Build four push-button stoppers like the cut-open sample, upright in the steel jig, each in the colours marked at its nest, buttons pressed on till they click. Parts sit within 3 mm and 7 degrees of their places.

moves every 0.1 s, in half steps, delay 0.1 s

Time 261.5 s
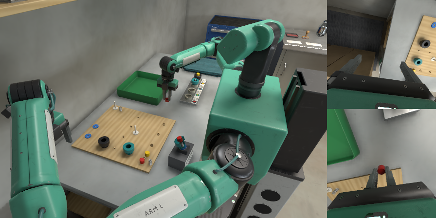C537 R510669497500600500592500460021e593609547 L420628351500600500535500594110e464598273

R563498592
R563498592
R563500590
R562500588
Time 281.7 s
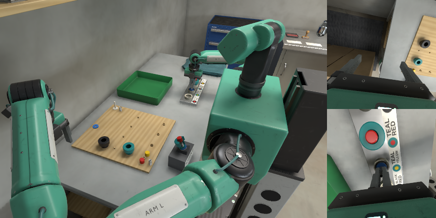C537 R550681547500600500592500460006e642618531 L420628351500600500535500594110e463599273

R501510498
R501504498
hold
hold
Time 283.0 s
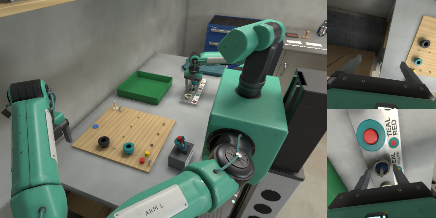C537 R550683547500600500592500460063e642619531 L420628351500600500535500594110e463599273

R500460494
R491452482
R480456465
R462472439
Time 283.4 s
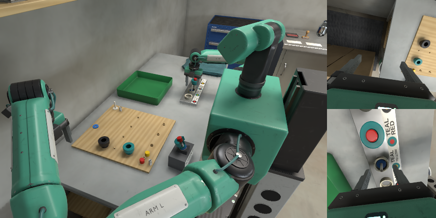C537 R548674543500600500592500460063e641619532 L420628351500600500535500594110e463599273

R448488419
R441498409
R439498404
R442498404
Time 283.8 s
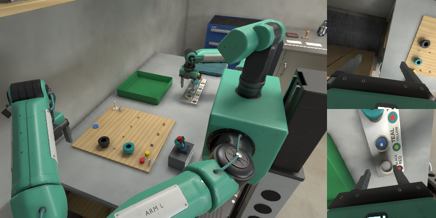C537 R538673528501600500592500460063e628616538 L420628351500600500535500594110e463599273

R442498404
R441500406
R441500406e387476528 Le499502502
R442498404502500501500
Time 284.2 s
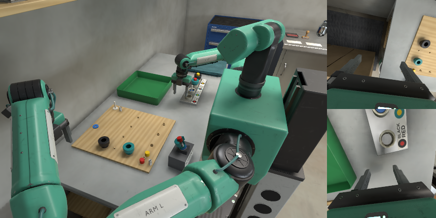C537 R523673505501600500592499460063e607612545 L420628351500600500535500594110e463599273

R439496404
R441500403
R439500404e366478497
R441498406e365478486
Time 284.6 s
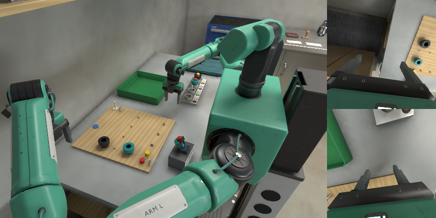C537 R512673487500600501592500460063e579607546 L420628351500600500535500594110e463599273

R441498406e366484476
R441500406e368486465
R441500406
R439498404
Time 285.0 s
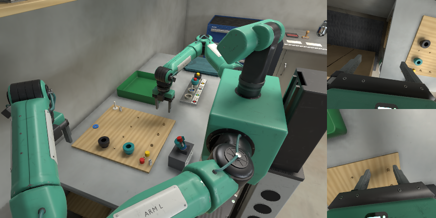C537 R499674467501600501592500460063e551604539 L420628351500600500535500594110e463599273

R441498406
R441500406
R442500407
R441498406e403496423
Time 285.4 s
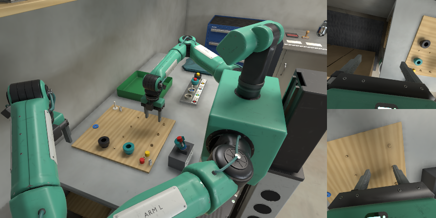C537 R486674447501600501592500460063e527604526 L420628351500600500535500594110e463599273

R441498406
R439500407
R441502409
R441498409
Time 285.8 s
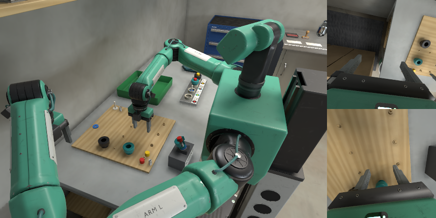C537 R473674427501600501592499460063e509604508 L420628351500600500535500594110e464599273

R446498415
R459498437
R475498461
R490498484
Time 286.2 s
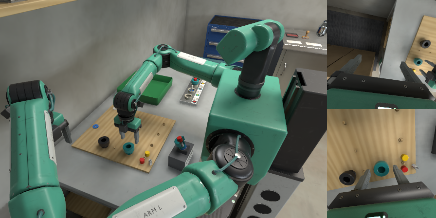C537 R463674411501600501592499460063e500605494 L420628350500600500535500594110e463599273

hold
R502498501
hold
hold
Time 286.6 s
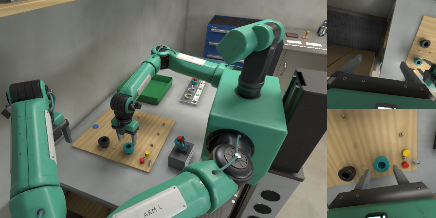C537 R462674410500600500592500460063e500605494 L420628351500600500535500594110e463599273

hold
R503498503
hold
R503498503
hold
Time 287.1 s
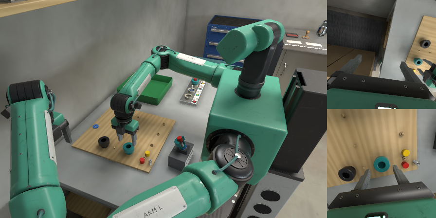C537 R462673410500600500592500460063e500605494 L420628351500600500535500594110e463599273

hold
R505518504
R506536502e497516497
R506544502
R503540503
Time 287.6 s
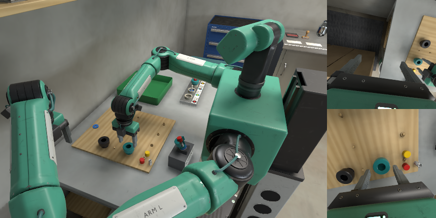C537 R462678410500600500592500460063e500608494 L420628351500600500535500594110e463598273

R504532501
R502518501
R502508501
hold
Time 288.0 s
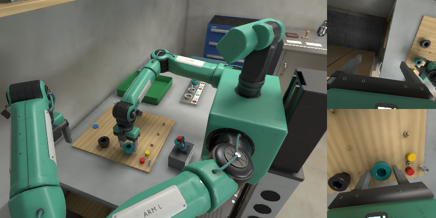C537 R462685410500600500592500460063e499611494 L420628351500600500535500594110e464598273

hold
hold
R503498500500500500480
hold
hold
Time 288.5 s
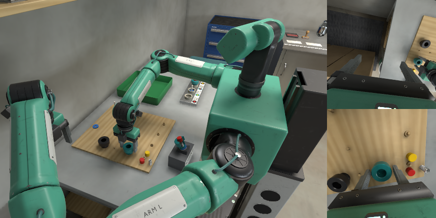C537 R463685410500600500592500460053e499611494 L420628351500600500535500594110e464598273

hold
R502488501
R502468501
R508442509
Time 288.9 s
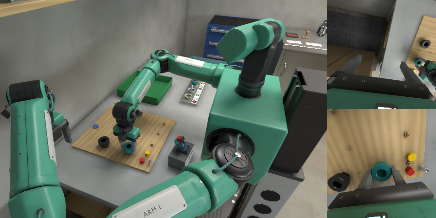C537 R462682410500600500592500460053e500609494 L420628351500600500535500594110e464598273

R516418524
R531420547
R547442571
R557468587
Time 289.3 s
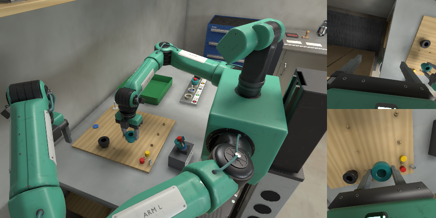C537 R468668419500600500592500460053e506601504 L420628351500600500535500594110e463598273

R562486594e571490586
R564498595e578492584
R565500597
R565500597
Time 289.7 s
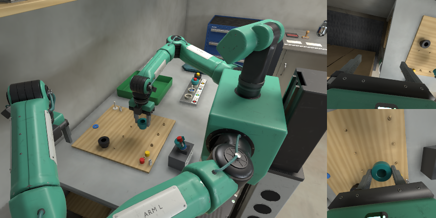C537 R481666439500600500592500460053e523599522 L420628351500600500535500594110e464599273

R565500597
R564500595
R564500595
R564498595e615506553
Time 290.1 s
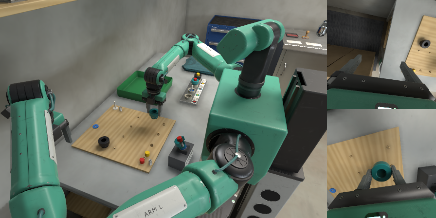C537 R494666459500600500592500461053e545602536 L420628351500600500535500594110e464599273

R564498595e623508549
R564498595500500500500e627514539
R564500595e629520530
R564500595e632518520
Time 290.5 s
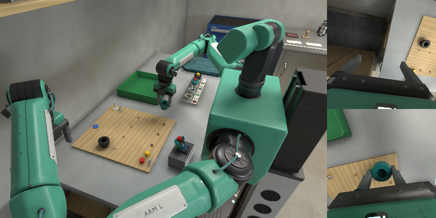C537 R507666479500600500592500460053e573604545 L420628351500600500535500594110e463599273

R561498593
R562498594
R562498594
R562498594
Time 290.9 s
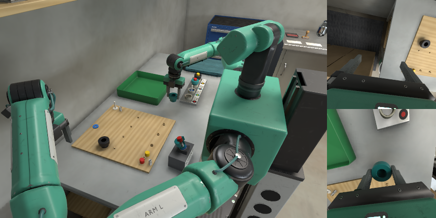C537 R521666502499600500592500460053e601610546 L420628351500600500535500594110e463599273

R562498594
R562498594
R561498593
R561498593
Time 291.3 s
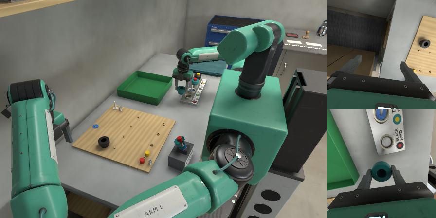C537 R532666520500600500592500460053e624615540 L420628351500600500535500594110e463599273

R561498593
R562498591
R560498590500500500500
R551498577e535514477
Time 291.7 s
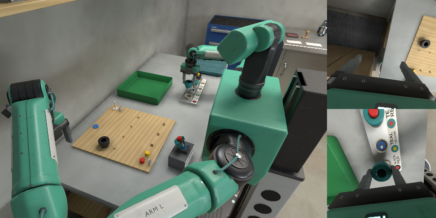C537 R545666540500600500592500461053e639618533 L420628351500600500535500594110e463599273

R534500552
R518498528
hold
hold
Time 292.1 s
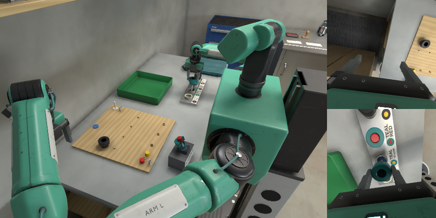C537 R550666548500600500592500460052e642620531 L420628351500600500535500594110e463599273

hold
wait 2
R501498496
R500498494
hold
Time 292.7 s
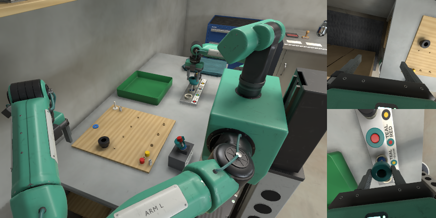C537 R550666547500600500592500460052e642620531 L420628351500600500535500594110e463599273

hold
hold
R503506500
R503516500
R504518498
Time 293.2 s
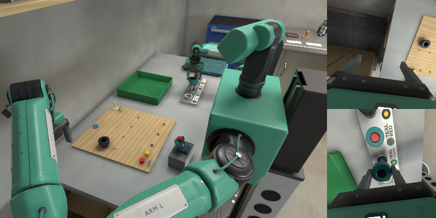C537 R550667547500600500592500460052e642620531 L420628351500600500535500594110e463599273

R501518498
R501526498
R501536498
R501538498
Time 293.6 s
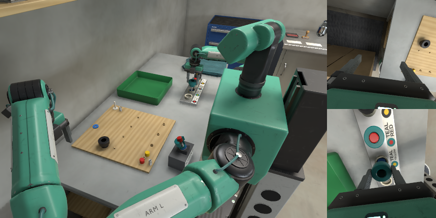C537 R550673547500600500592500460052e642619531 L420628351500600500535500594110e463599273

R501536498
R503524497e500506500
R503514500
R501506498
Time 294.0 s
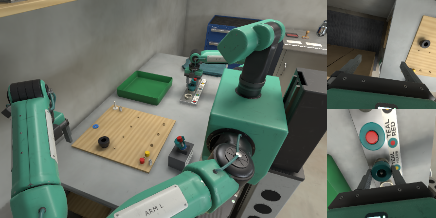C537 R550680547500600500592500460052e642620530 L420628351500600500535500594110e463599273

hold
hold
hold
R501498498500500500510
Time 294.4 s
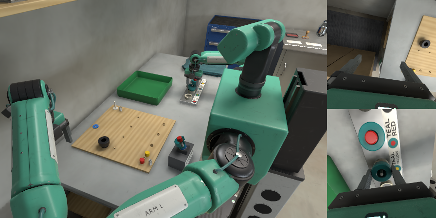C537 R550680547500600500592500460052e642619531 L420628351500600500535500594110e463599273

hold
hold
hold
R501486498
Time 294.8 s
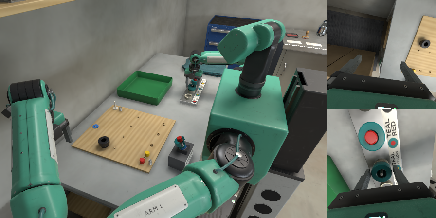C537 R550680547500600500592500460062e642619531 L420628351500600500535500594110e463599273

R501468498
R498460496
R494466495
R476478488
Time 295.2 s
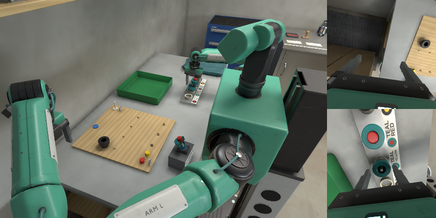C537 R549673547500600500592500460062e642619531 L420628351500600500535500594110e463599273

R449490473
R421496460
R405498451
R398498448
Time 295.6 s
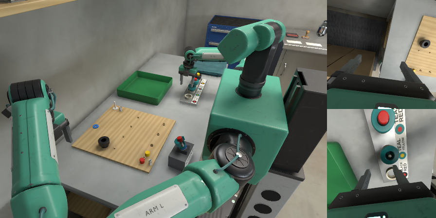C537 R534673539500600500592500461062e628616538 L420628351500600500535500594110e463599273

R398500448
R396498447
R398498448e380476525
R396498447e374472517
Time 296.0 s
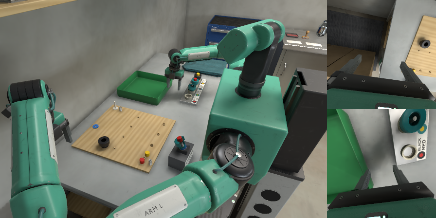C537 R512673528500600500592500460062e604611545 L420628351500600500535500594110e463599273

R396498447
R396498447
R396500447502500501500
R396500447
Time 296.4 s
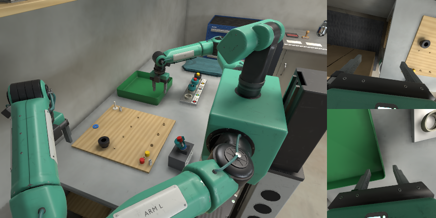C537 R487673516501600500592500460062e578607546 L420628351500600500535500594110e463599273

R396498447
R395498448
R398500448e386494464
R398498448e391492458
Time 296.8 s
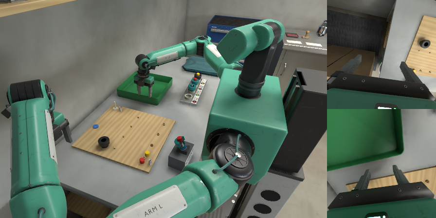C537 R468674506501600500592500460062e554606541 L420628351500600500535500594110e463599273

R396498449e392498451
R396498449e393504444
R399498449e400504439
R417498459
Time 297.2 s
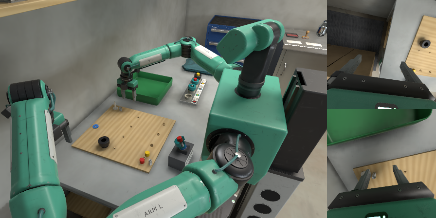C537 R446673495501600500592499460062e532605529 L420628351500600500535500594110e464599273

R442498472
R470498486
R491498495
hold
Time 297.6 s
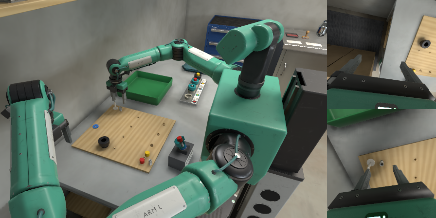C537 R437673491500600500592500460062e524606524 L420628351500600500535500594110e464599273

hold
hold
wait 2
R503498503
hold
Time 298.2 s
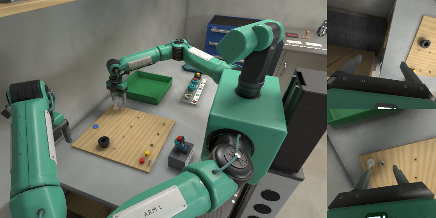C537 R437673491500600500592500461062e524606524 L420628351500600500535500594110e464599273

R503498503
hold
hold
R503498500500500500462
hold
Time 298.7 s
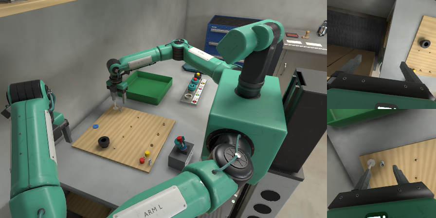C537 R437673491500600500592500460062e524606524 L420628351500600500535500594110e464599273

hold
hold
R503502500
R503518500
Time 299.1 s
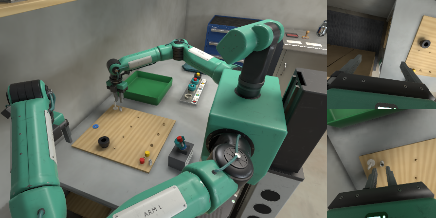C537 R437673491500600500592500460024e524606524 L420628351500600500535500594110e464599273

R504536498
R504544498
R503542500
R503532500
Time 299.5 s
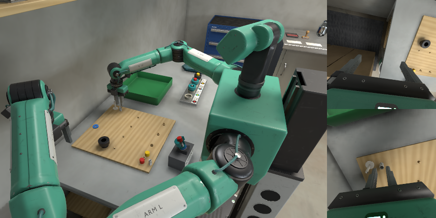C537 R438681491500600500592500460024e524610524 L420628351500600500535500594110e464599273

R501518498
R501506498
hold
hold
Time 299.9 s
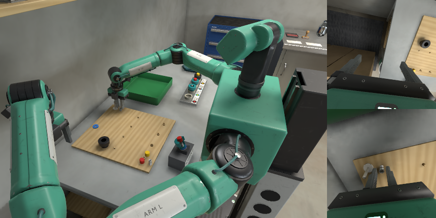C537 R437685491500600500592500460024e524611523 L420628351500600500535500594110e464599273

hold
R502498501500500500483
hold
R503498500
hold
